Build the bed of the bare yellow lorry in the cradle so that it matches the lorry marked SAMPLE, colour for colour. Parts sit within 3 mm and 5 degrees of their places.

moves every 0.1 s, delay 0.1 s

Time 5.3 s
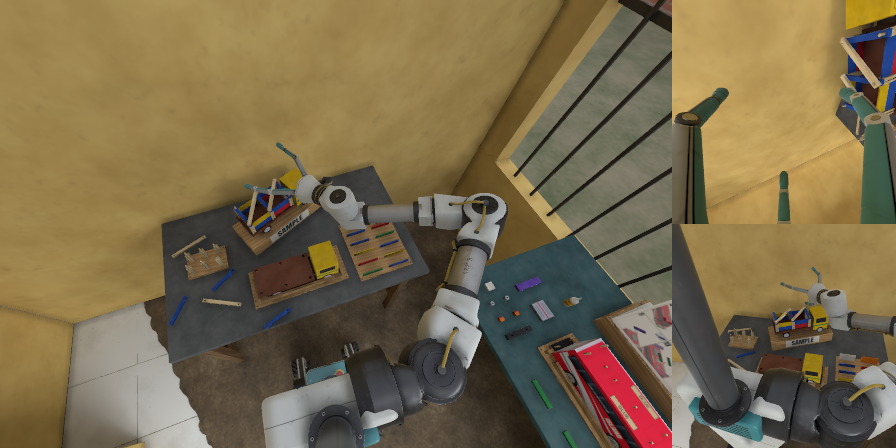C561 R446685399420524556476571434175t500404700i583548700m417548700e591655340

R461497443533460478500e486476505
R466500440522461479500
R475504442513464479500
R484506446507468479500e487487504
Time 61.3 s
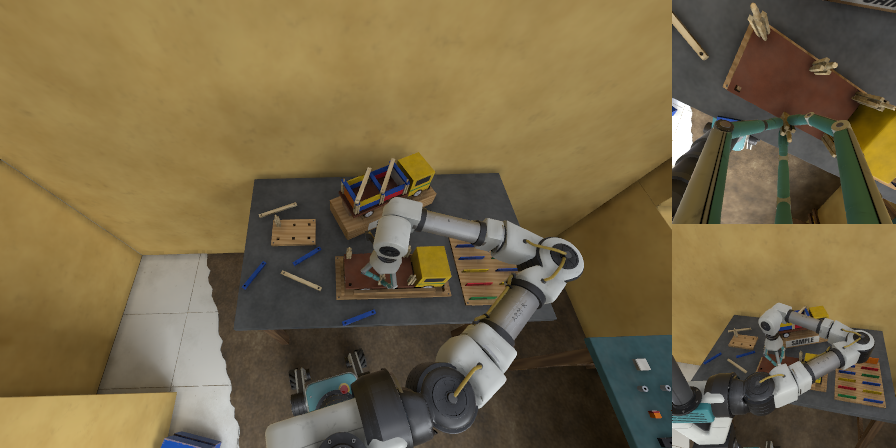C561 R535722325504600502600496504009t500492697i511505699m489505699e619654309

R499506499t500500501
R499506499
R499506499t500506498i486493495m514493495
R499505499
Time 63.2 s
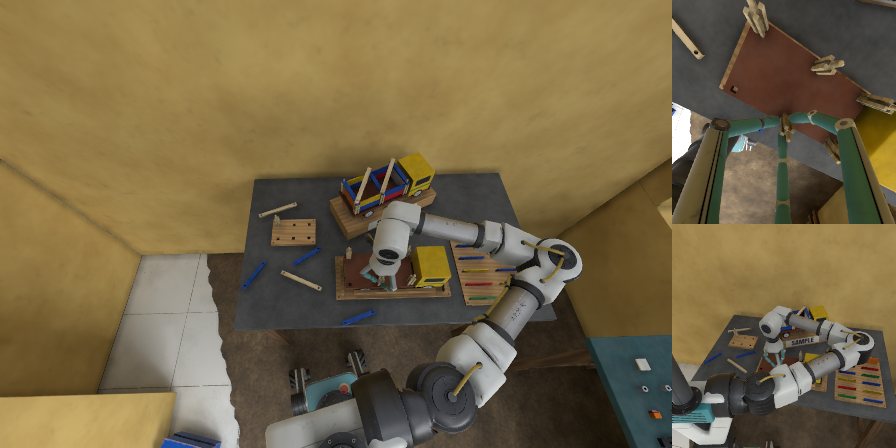C561 R535726325504600502600496504021t500485698i517507699m483507699e620655309

R499489498t500498501m500501500
R498477500
R495463502
R485455508t500497500i502502500m498502500
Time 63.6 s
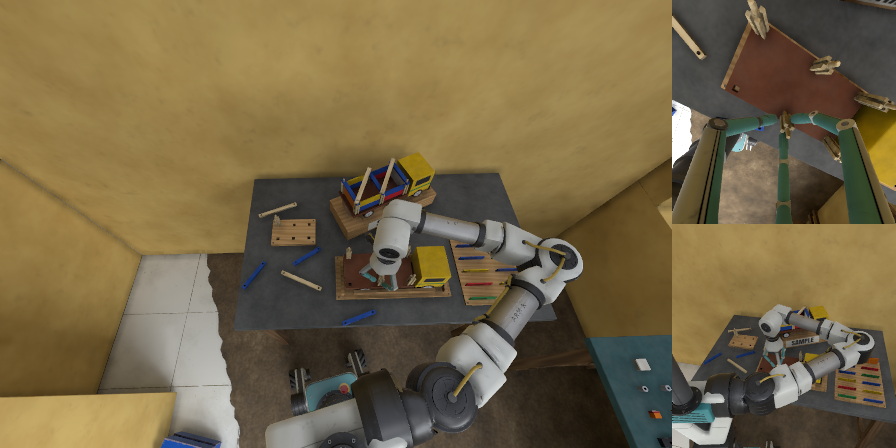C561 R535723325504600502600496504024t500482700i516509699m484509699e619654309

R471456518e476481524
R458467527i502501500
R448480534500500500500
R444492537
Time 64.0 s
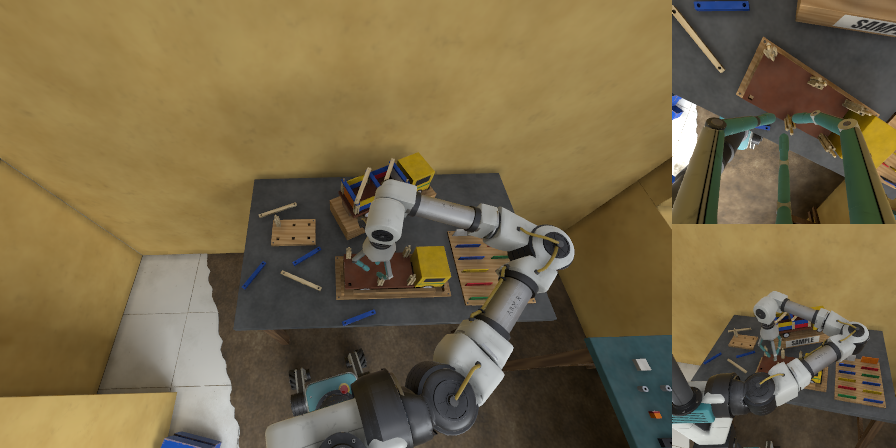C561 R528709330504600502600496504030t500479700i518511699m482511699e611648317

R442500538500500501500
R442505538
R442508538
R442510538501501501500e449501523
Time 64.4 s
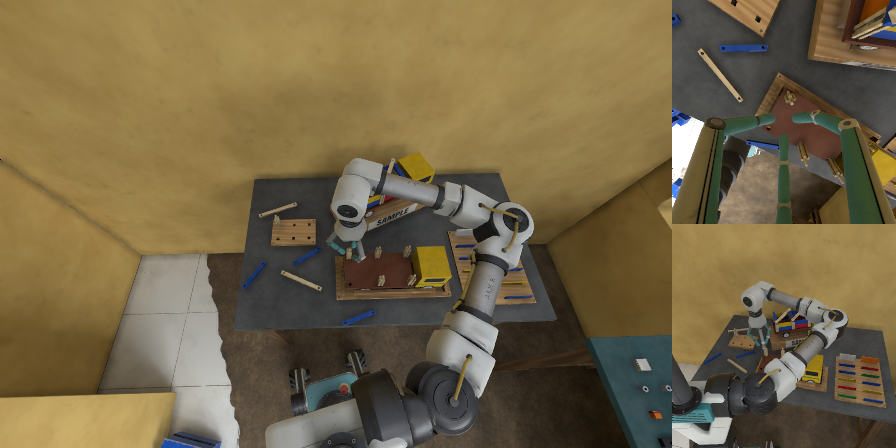C561 R509708343503600500600497504030t500479700i518510699m482511699e593647329

R443511538501501502500
R443511538
R443512538
R443512538501500501500
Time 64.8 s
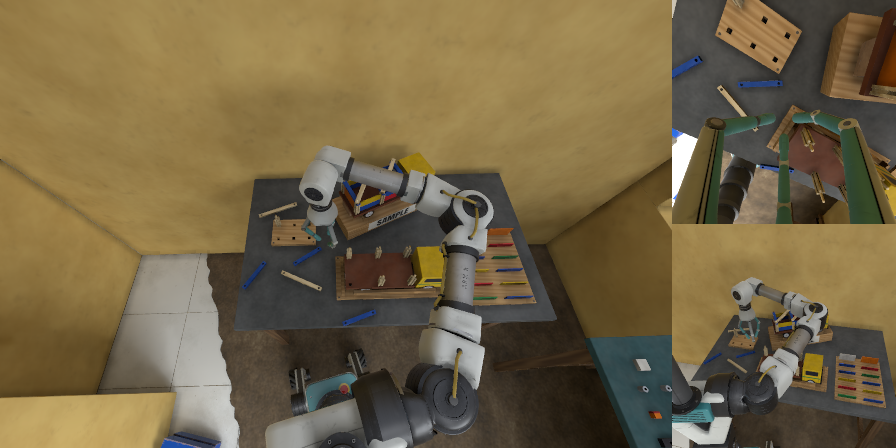C561 R489712357502600500600498503030t500479700i518510699m482511699e574647337

R443512538
R443512538501500502500
R443512538
R444514538
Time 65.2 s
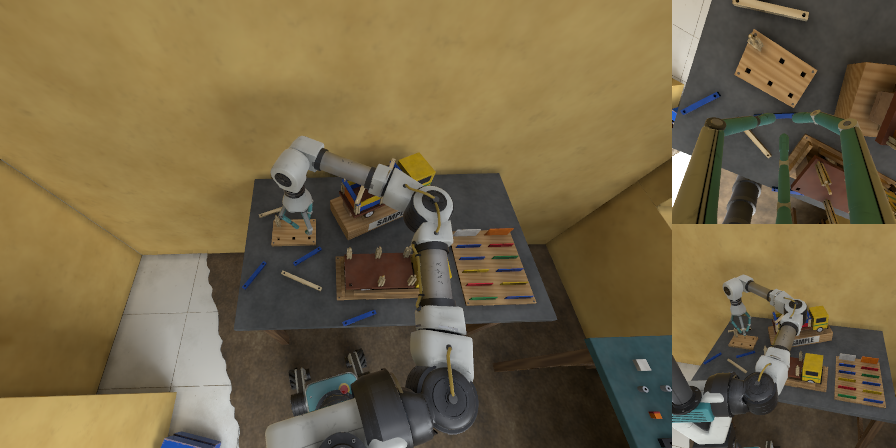C561 R470716370502600499600498503030t500479700i518510699m482511699e553649341

R445515537
R449517533
R457518528
R469517520
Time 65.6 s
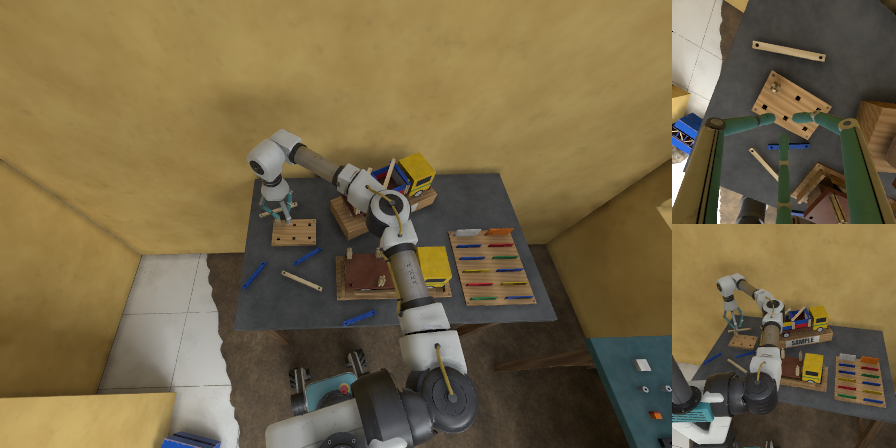C561 R452721383501600499600499503030t500479700i518510699m482511699e529652339

R482515512
R492510505
R498506501501501501500
hold
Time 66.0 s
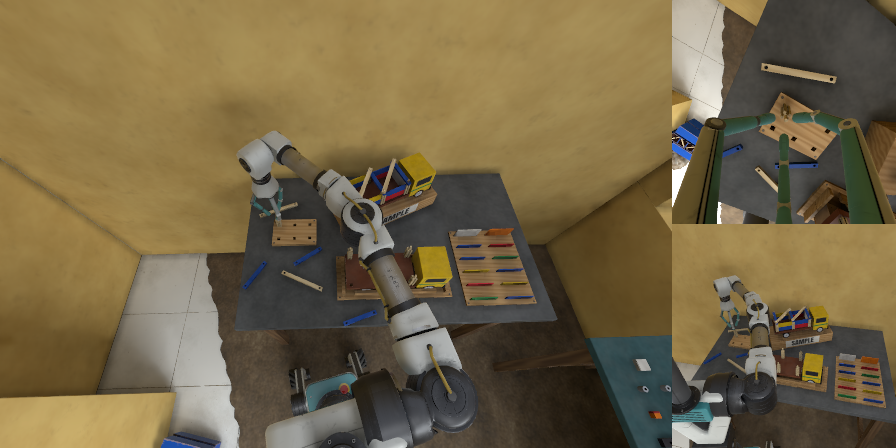C561 R444727389501600500600499503030t500479700i518510699m482511699e516655335

hold
hold
R500505499
R500512499
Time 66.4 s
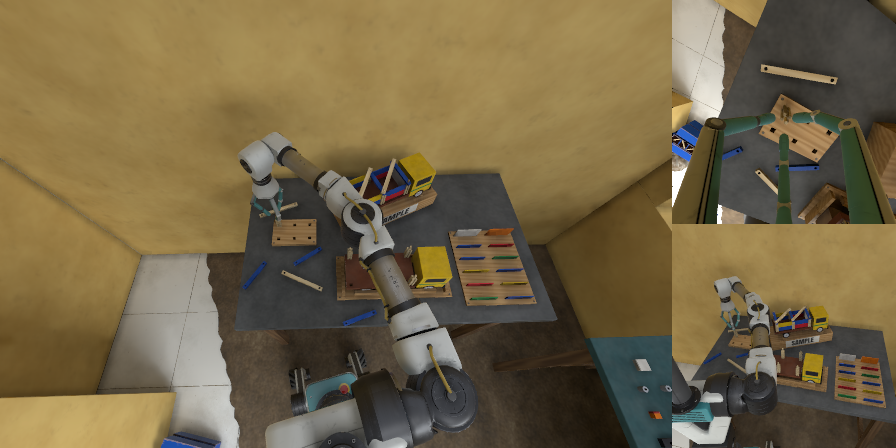C561 R444728389500600500600500502030t500479700i518510699m482511699e516655336

R500522499
R499528498t500503500i498499500m502499500
R499526498t500509500i493496500m507496500
R499520498t500501500i499499500m501499500
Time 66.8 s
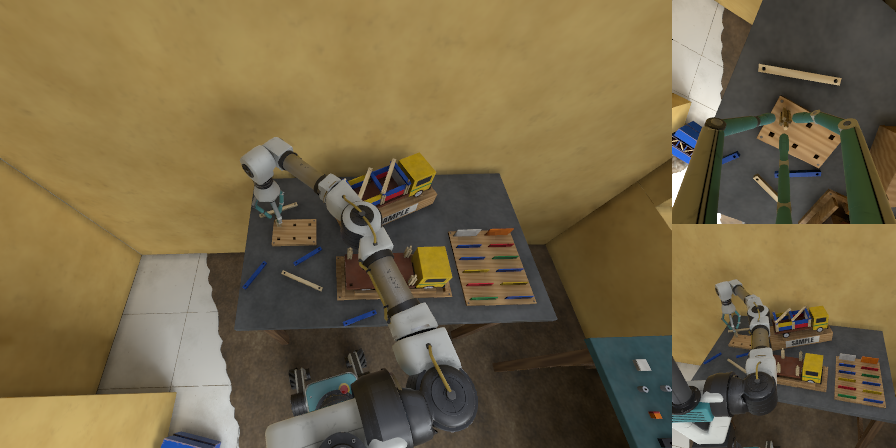C561 R444734389500600500600500502029t500479700i518510699m482511699e516659335

Rt500505498i493496498m507496498
R500504498t500510497i488493496m512493496
Rt500513496i485492495m515492495
Rt500508498
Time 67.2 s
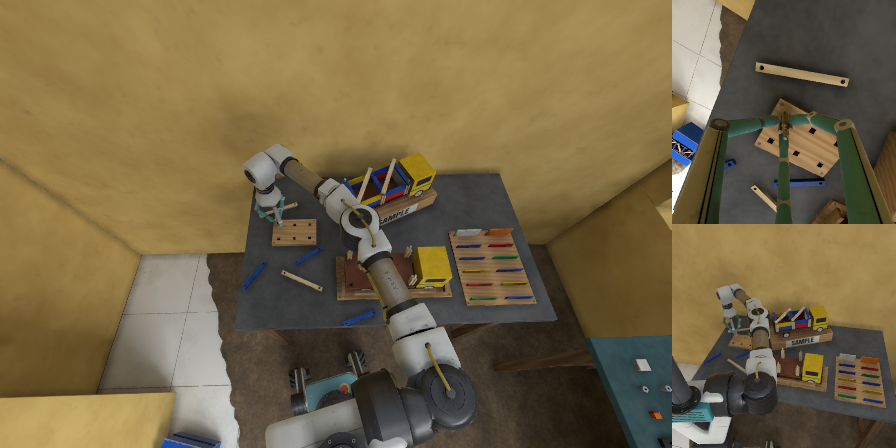C561 R444739389500600500600500502014t500488698i513506698m487506698e516662335

hold
hold
Rt500505498
hold
R500499498
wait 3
R500493498
R501486497
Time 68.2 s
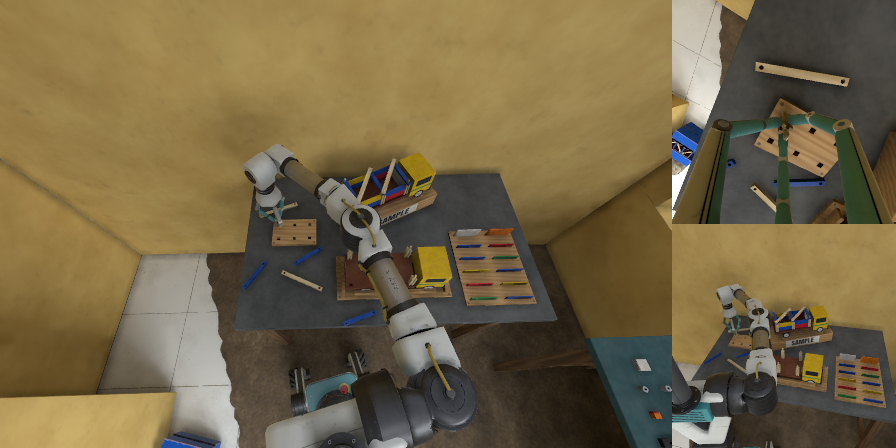C561 R444740389500600500600500502012t500490697i512505698m488505698e516662335

R507478491
R515474484
R528474472i486495495m514495495
R539476463
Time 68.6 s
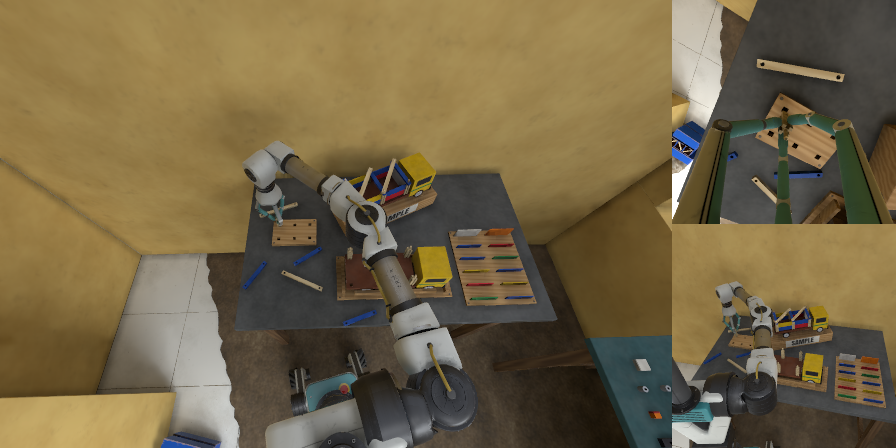C561 R446734387500600500600500502012t500490697i512505698m488505698e521659337

R546480455
R549482452
R550485450
R550487450
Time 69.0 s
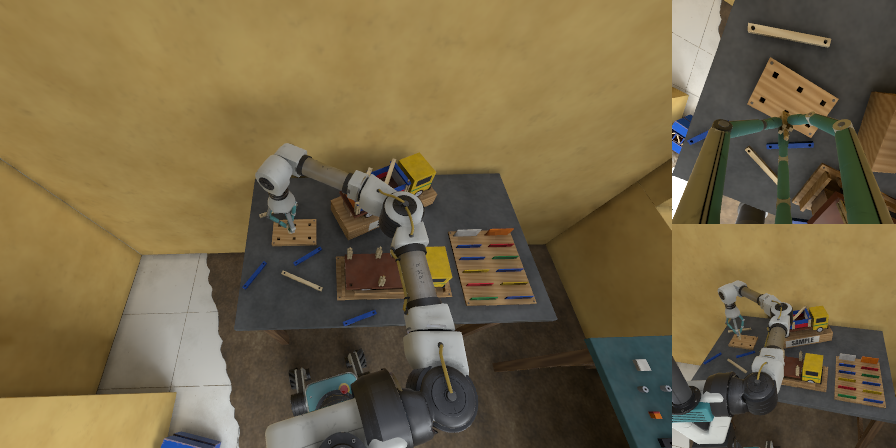C561 R460727374499600501600501502011t500490697i512505698m488506698e544655341

R550488451e557494495
R549488451e555493492
R549488451498499499500
R550488450
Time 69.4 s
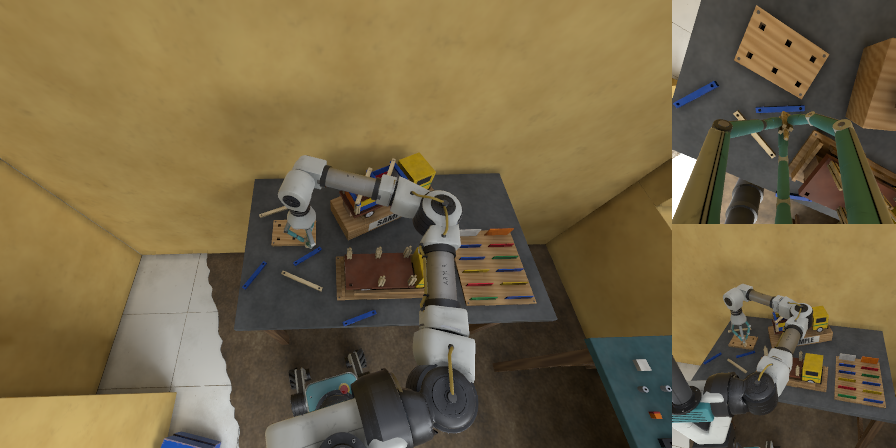C561 R477723357499600502600501502011t500490697i512505698m488506698e565652340

R550489451t500505499i485496495m514496495
R550490451
R549491452
R547493453
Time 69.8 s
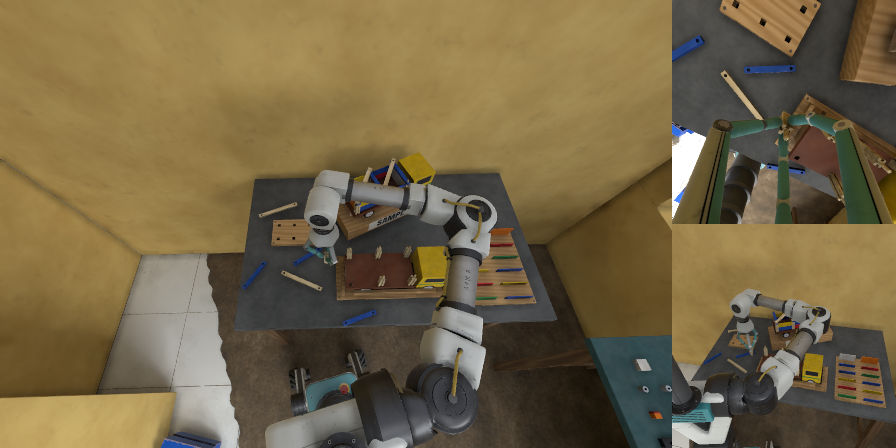C561 R494719341499600501600501503012t500490698i512506698m488506698e582651335

R542497458
R534502465e535502480
R522507477e526501485
R512509487e514504491
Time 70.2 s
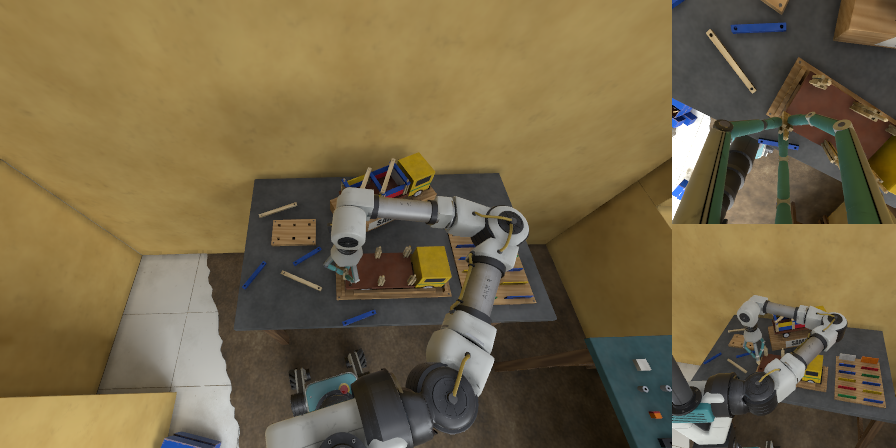C561 R509718327499600501600501503011t500490698i512506698m488506698e597652328

R504507494e509503495
Re503504498
hold
Rm515497495
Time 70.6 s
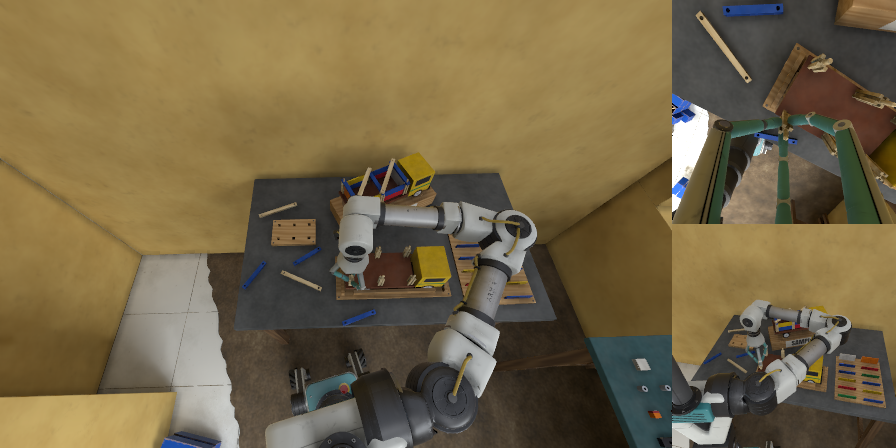C561 R512721324500600500600500503011t500490698i512506698m488506698e600652326

hold
hold
Ri485496495
hold
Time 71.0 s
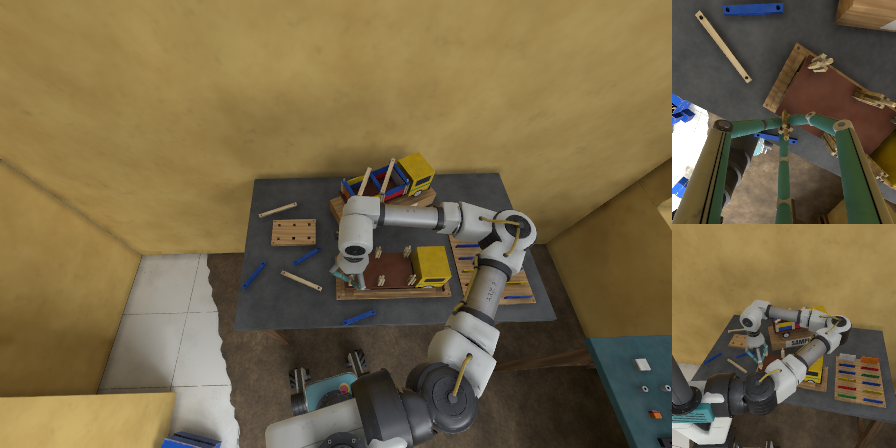C561 R512721324500600500600500503011t500491698i512506698m488507698e600652326

hold
R499499499
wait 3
R498501499501502500500
R498503499501503500500t500504499
R498505499m514496495
R499506498
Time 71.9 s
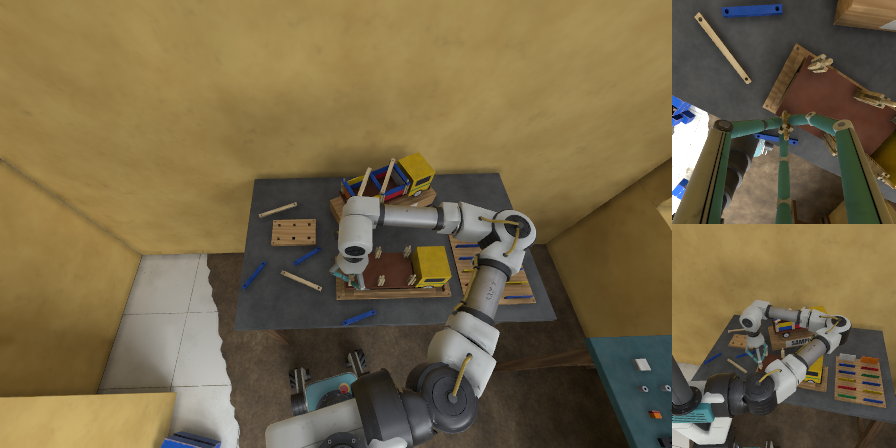C561 R511722324500600500600500502012t500491698i512506699m488507698e599652326

R499506498
R499506498
R499506499i484497495m515495495
R499505499
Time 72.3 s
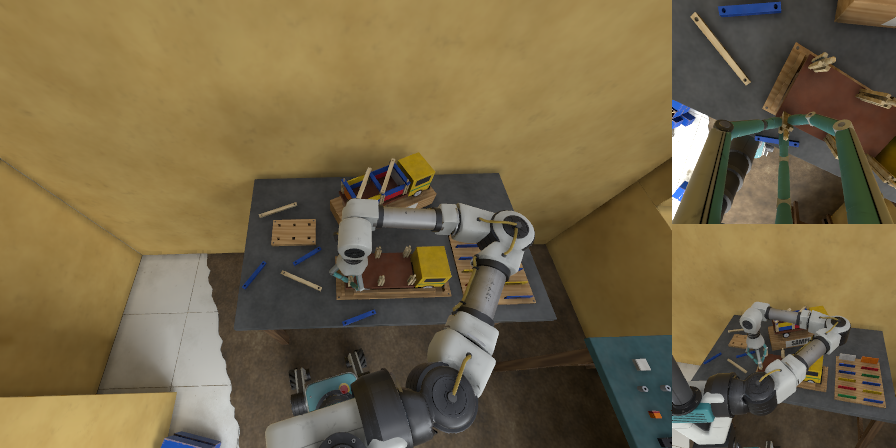C561 R511724324500600500600500501012t500491698i512506698m488507698e599654326

Rm514496495
Ri485496495
hold
Rm515496495
R499499499
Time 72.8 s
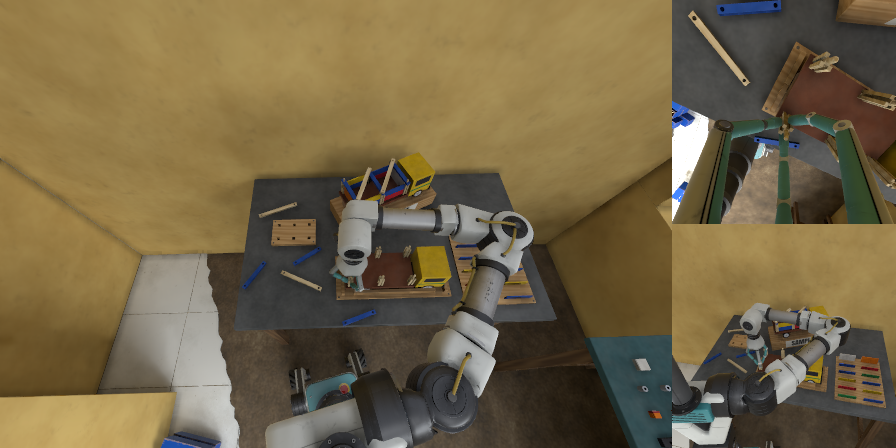C561 R511725324500600500600500501012t500491698i512507699m488507698e599654326

hold
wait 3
Rt500503499
R500499498i487497496m512497496
Rt500501500i494499499m505499499
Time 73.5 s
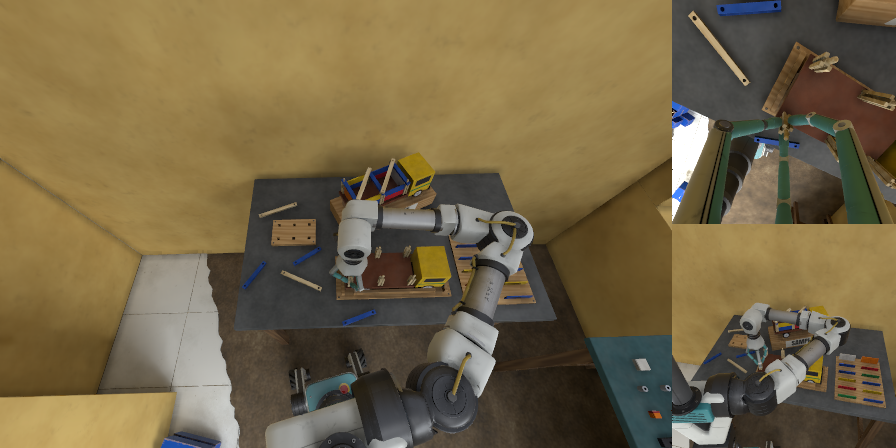C561 R511725324500600500600500501012t500491698i512507699m488507698e599654326

Rt500499500i501500500m499500500
Ri501500500m499500500
Rt500498500i501501500m499501500
Rt500498500i501501500m499501500
Rt500497500i502502500m498502500
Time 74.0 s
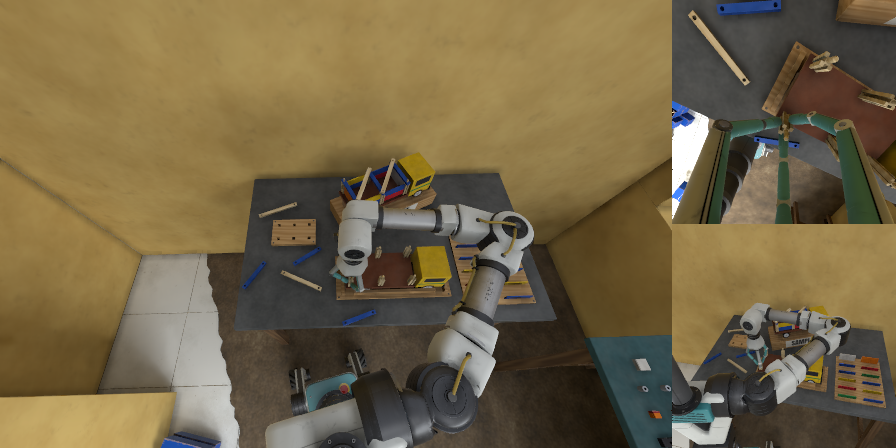C561 R511725324500600500600500501015t500489698i514507699m486507699e599654326

hold
Rt500496501i501501500
Rt500496501
Rt500496501
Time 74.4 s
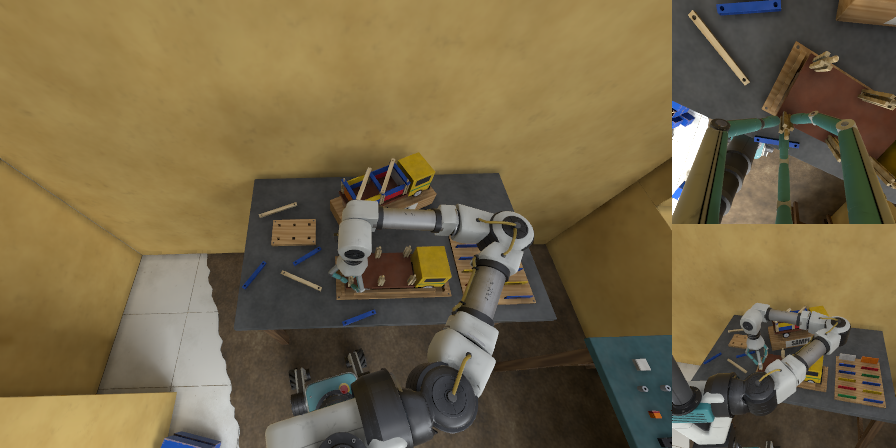C561 R511725324500600500600500501021t500486698i516509699m484509699e599654326

hold
hold
R499493499t500499500i501501500
R500484499
